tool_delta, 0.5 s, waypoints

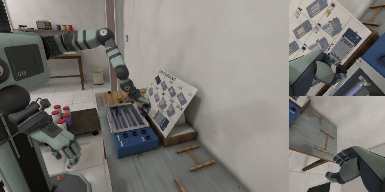R -204 336 305, 0 100 0, 99 0 -17, 35, tips 12 15 104, 17 62 105, 3 63 105, -10 63 102. L 15 446 742, 1 100 0, -94 0 -35, 10, tips 13 -24 104, 13 -56 105, 6 -37 52, -8 -36 47. Base. Camera 1376, 2 42 91, 100 -4 0

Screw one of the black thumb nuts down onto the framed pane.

R499501501500500500501t500500500i499500500m500500500r500500500 L546492511500500500490t501484495i501516495m500500500r500500500
